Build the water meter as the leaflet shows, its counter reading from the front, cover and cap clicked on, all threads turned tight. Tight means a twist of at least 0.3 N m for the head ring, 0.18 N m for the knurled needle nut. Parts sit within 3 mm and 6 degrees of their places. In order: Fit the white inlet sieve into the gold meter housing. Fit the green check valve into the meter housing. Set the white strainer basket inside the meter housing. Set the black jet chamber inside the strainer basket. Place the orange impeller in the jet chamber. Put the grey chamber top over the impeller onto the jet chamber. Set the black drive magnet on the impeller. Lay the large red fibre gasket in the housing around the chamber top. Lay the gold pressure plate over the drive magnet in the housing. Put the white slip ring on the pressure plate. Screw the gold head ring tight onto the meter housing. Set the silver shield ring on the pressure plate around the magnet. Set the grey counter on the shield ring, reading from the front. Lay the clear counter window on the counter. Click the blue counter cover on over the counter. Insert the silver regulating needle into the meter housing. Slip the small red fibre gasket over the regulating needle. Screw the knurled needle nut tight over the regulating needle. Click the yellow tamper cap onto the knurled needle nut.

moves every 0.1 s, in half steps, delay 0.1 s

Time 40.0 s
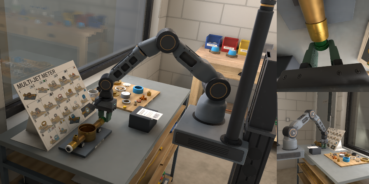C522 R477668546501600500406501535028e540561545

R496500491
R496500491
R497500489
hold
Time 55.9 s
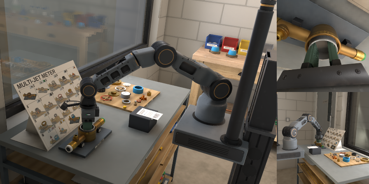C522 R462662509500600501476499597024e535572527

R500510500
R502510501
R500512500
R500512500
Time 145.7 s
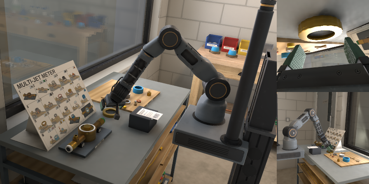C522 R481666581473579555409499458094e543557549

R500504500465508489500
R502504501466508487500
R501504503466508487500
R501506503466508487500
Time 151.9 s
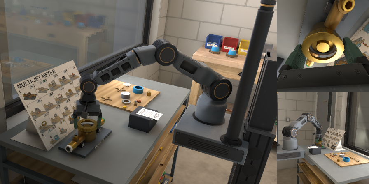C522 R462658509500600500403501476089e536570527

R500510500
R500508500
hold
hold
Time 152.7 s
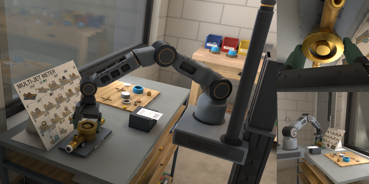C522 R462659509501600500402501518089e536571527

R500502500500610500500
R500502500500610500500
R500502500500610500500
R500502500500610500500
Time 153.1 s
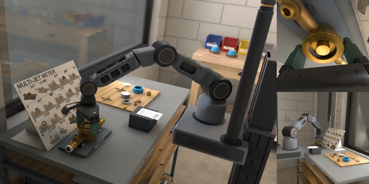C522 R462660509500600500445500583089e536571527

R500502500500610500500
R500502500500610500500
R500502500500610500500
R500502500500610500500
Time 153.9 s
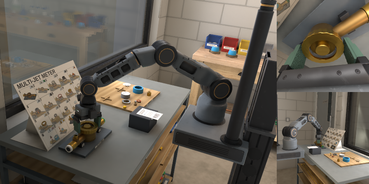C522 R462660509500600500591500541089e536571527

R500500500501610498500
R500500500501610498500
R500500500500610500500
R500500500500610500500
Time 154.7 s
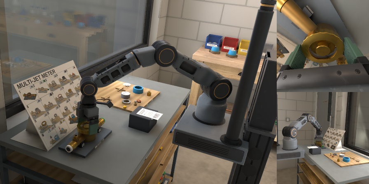C522 R462660509500600501551501414089e536571527

hold
hold
R500502500498500499510
hold
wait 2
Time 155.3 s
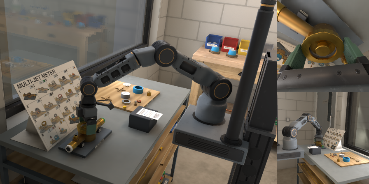C522 R462660509500600500547500412090e536571527

hold
R500500500500500500500
R500500500500494500500
R500500500500458500500
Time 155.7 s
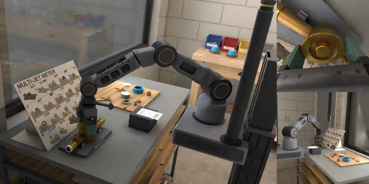C522 R462660509500600500548500413094e536571527

R500498500500418500500
R500498500500400500500
R500500500500396500500
R500500500500396500500
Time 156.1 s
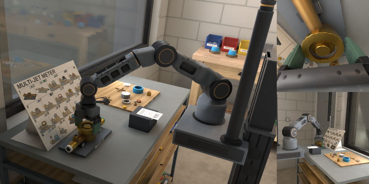C522 R462660509500600500592500461094e536571527

R500500500500396500500
R500500500500394500500
R500500500500394500500
R500500500500396500500
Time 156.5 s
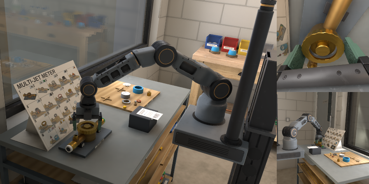C522 R462660509500600501593500537094e536571527

R500500500500396500500
R500500500500396500500
R500500500500396500500
R500500500500396500500
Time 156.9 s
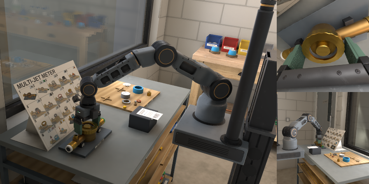C522 R462660509500600500542500591094e536571527

R500500500500396500500
R500500500500396500500
R500500500500396500500
R502500501500396500500
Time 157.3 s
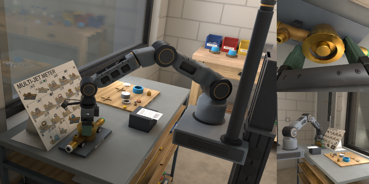C522 R462660509500600500467500594094e536571527

R502498501500396500500
R500498500500396500500
R500500500500396500500
R500502500500396500500
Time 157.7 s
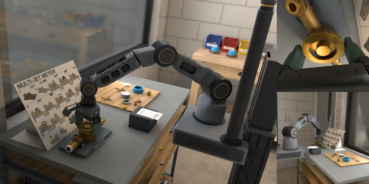C522 R462660509500600500411500545094e536571527

R500500500500396500500
R499498502500396500500
R500500500500396500500
R500500500500396500500
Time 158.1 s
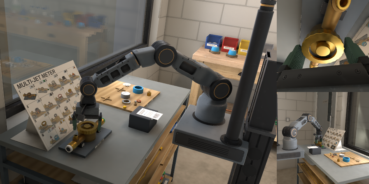C522 R462660509500600500405500470094e536571527

R500500500500394500500
R500500500500394500500
R500500500499396502500
R500500500499396502500
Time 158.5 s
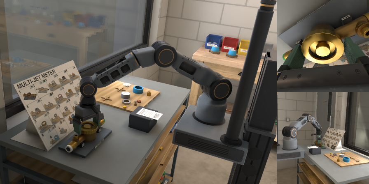C522 R462660509500600500452500412094e536571527

R500498500500404500500
R500500500500438500500
R500500500500476500500
hold
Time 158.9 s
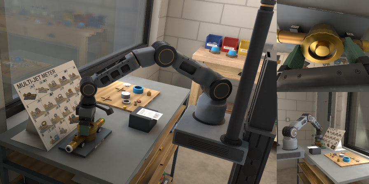C522 R462660509500600500498500400094e536571527

R500500500500502500491
R500500500
hold
hold
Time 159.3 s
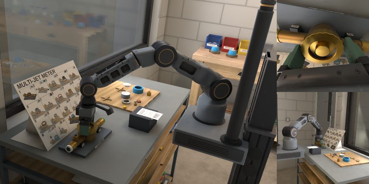C522 R462660509500600500497500400094e536571527

hold
hold
R500500500500506500500
R500500500500542500495
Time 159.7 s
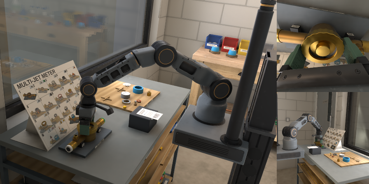C522 R462660509500600500495500400089e536571527

R500500500500580500500
R500500500500600500500
R500500500500604500500
R500500500500606500500
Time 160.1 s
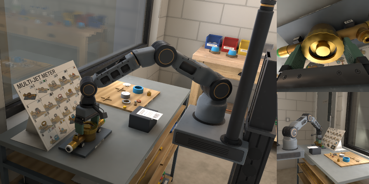C522 R462660509500600500435500424089e536571527

R501500498500604500500
R501500498500604500500
R501500498500604500500
R501500498500604500500
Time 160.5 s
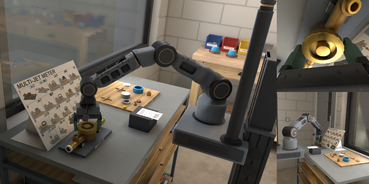C522 R462660509500600500400500491089e536571527

R500500500500604500500
R500500500500604500500
R498500499500604500500
R498500499500606500500
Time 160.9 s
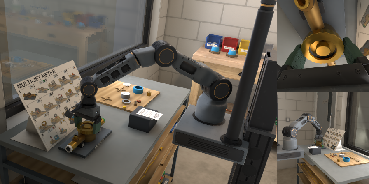C522 R462660509500600500422500563089e536571527

R498500499500606500500
R498500499500604500500
R498500499500604500500
R498500499500604500500
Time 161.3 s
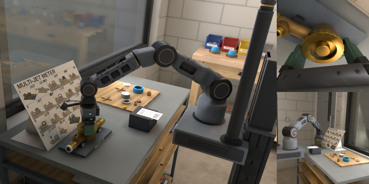C522 R462660509500600500488500599089e536571527

R498500499500604500500
R498500499500604500500
R498500499500604500500
R498500499500604500500
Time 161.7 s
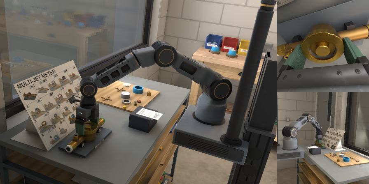C522 R462660509500600500560500580089e536571527

R500500500500604500500
R500500500500606500500
R500500500500606500500
R500500500500604500500
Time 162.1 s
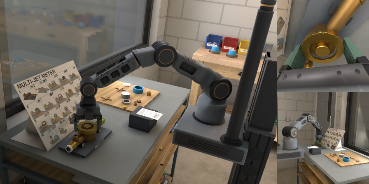C522 R462660509500600500599500516089e536571527

R500500500500604500500
R500500500500604500500
R500500500500604500500
R500500500500604500500
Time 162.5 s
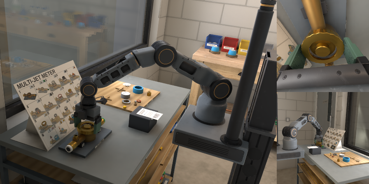C522 R462661509500600500576500435089e536571527

R500500500500598500500
R500498500500562500500
R500498500500524500500
hold
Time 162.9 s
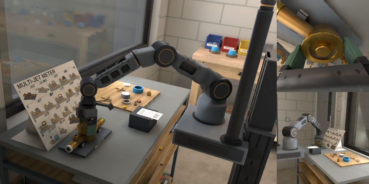C522 R462661509500600500547500412089e536571527

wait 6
R500496500500500500510
hold
hold
hold
hold
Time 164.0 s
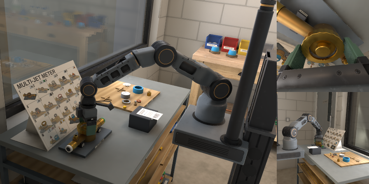C522 R462660509500600500547500412094e536571527

hold
R500502500500476500500
R500502500500436500500
R500500500500406500500
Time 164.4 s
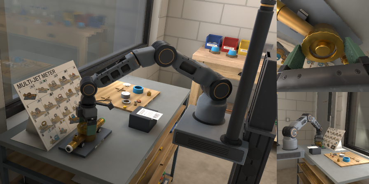C522 R462660509500600500565500424094e536571527

R502500501500398500500
R502500501500396500500
R500500500500396500500
R500500500500396500500
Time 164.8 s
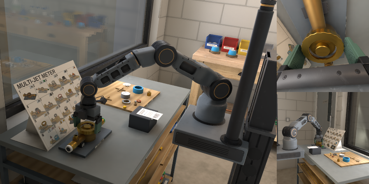C522 R462660509500600500598500480094e536571527

R500500500500396500500
R500500500500396500500
R500500500500396500500
R500500500500396500500
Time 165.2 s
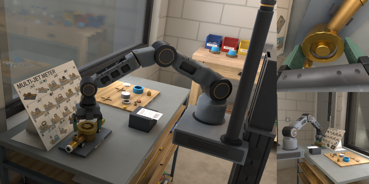C522 R462660509500600500585500553094e536571527

R500500500500394500500
R500498500500396500500
R500500500500396500500
R500500500500396500500
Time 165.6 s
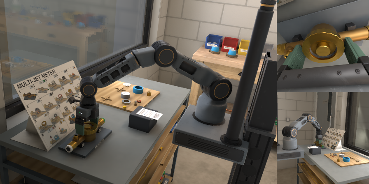C522 R462660509500600500524500597094e536571527

R500500500500396500500
R500498500500396500500
R502500501500396500500
R500500500500396500500
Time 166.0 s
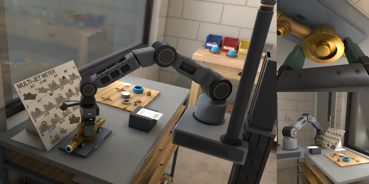C522 R462660509500600500449500586094e536571527

R500500500500396500500
R500500500500396500500
R500500500500396500500
R500500500500396500500
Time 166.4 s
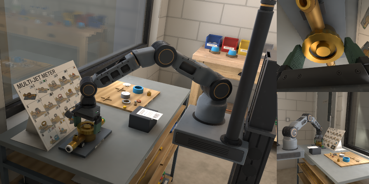C522 R462660509500600500404500527094e536571527

R500500500500394500500
R500500500500396500500
R500500500500396500500
R500500500499396502500
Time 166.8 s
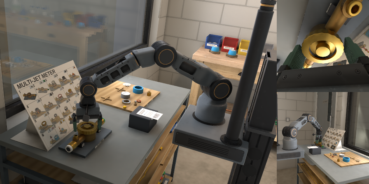C522 R462660509501600501412501453094e535572527

R500500500499396502500
R501498503500396500500
R501498503500396500500
R500500500500418500500
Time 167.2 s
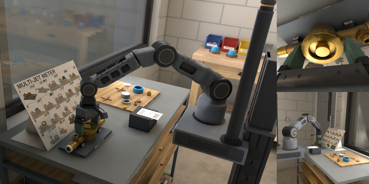C522 R462660509500600500470500405094e536571527

R500500500500458500500
hold
hold
R500500500500502500491
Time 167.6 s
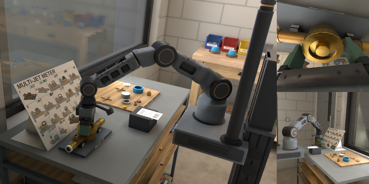C522 R462660509500600500497500400094e536571527

hold
hold
hold
hold
hold
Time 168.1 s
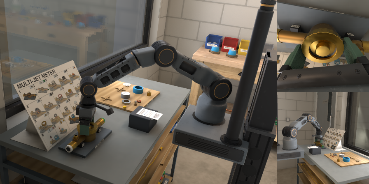C522 R462660509500600500497500400090e536571527

hold
R501500498500500500494
R501500498500522500500
R500500500500564500500
R500500500500594500500
R500500500500604500500
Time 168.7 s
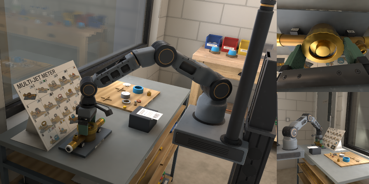C522 R462660509500600500467500406090e536571527

R501500498500604500500
R501500498500604500500
R501500498500604500500
R501500498500604500500
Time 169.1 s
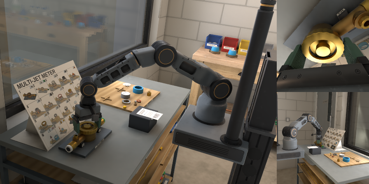C522 R462660509500600500411500455090e536571527

R501500498500604500500
R501500498500604500500
R499500497500604500500
R499500497500604500500
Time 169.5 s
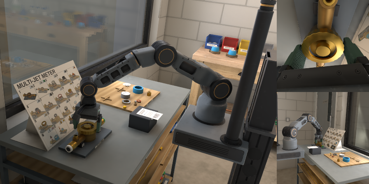C522 R462660509500600500404500529090e536571527

R499500497500604500500
R498500499500604500500
R498500499500604500500
R498500499500604500500
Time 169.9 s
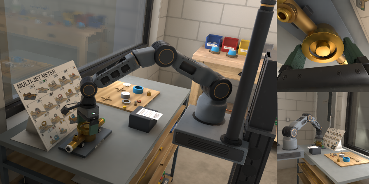C522 R462660509500600501451500587090e535571527

R498500499500604500500
R498500499500606500500
R498500499500604500500
R498500499500604500500
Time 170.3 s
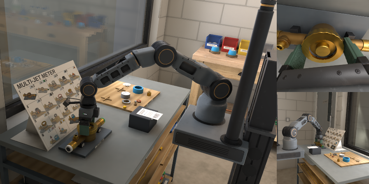C522 R462661509501600500535500594090e535571527

R498500499500604500500
R498500499500604500500
R498500499500604500500
R500500500500604500500
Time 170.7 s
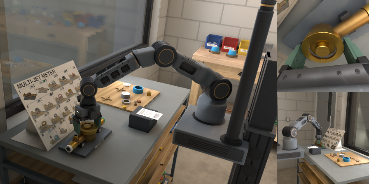C522 R462661509500600500590500543090e535571527

R500500500500604500500
R500500500500604500500
R500500500500606500500
R500500500500606500500
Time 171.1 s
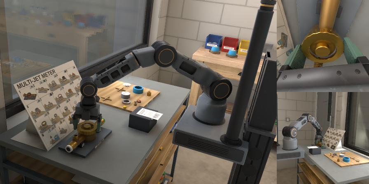C522 R462661509500600500598500478090e536571527

R500500500501604498500
R500500500501604498500
R500500500500582500500
R500498500500542500500
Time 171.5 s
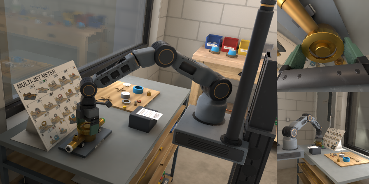C522 R462661509500600500556500417090e535571527

hold
hold
R500498500500500500510
hold
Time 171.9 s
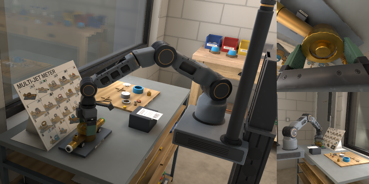C522 R462661509500600500547500412090e535572527

hold
hold
R500500500500492500500
R500502500500456500500
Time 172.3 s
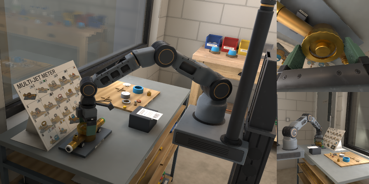C522 R462660509500600500552500415094e536571527

R500502500500416500500
R502500501500396500500
R502498501500392500500
R500500500500392500500
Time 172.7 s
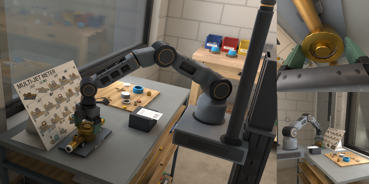C522 R462661509500600501593500464094e536571527

R500500500500392500500
R500500500500394500500
R500500500500394500500
R500500500500392500500
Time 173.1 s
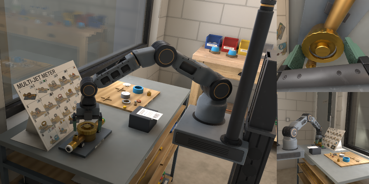C522 R462661509500600500592500540094e536571527

R500500500500392500500
R500498500500394500500
R500500500500392500500
R500500500500392500500
